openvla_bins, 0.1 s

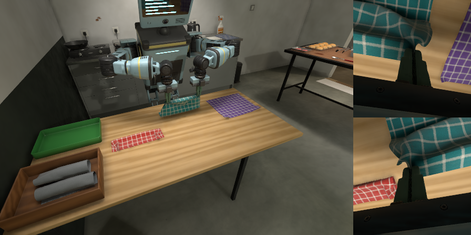R -53 -106 1044, 2 78 63, 94 -22 25, 2. L 143 -156 1105, 1 77 64, 94 -22 25, 3. Base. Camera 681, -4 -81 -59

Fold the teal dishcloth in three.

126 127 133 128 128 128 0 126 127 133 128 128 128 14 128 128 128
